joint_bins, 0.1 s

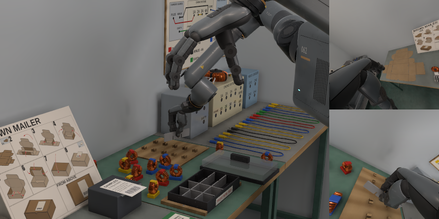R joints 46 109 -89 110 -147 44 -66, 381 -569 102, 7 -9 -99, 53 -84 11, 0, tips 16 37 123, 24 51 124, 6 52 123, -13 40 59. L joints 19 90 17 123 87 -90 38, 491 353 504, 0 0 -100, -100 0 0, 96, tips 17 13 122, 29 -106 123, 6 -107 125, -18 -107 121. Torso joints 737. Base. Camera 690 1203 687, -14 -95 -27, -99 14 1

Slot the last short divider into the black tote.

130 119 132 139 136 160 149 0 128 128 128 128 128 128 128 128 128 128 128 128 126 127 130 128 128 127 128 255 128 128 128 128 128 128 128 128 128 128 128 128 128 128 128 128
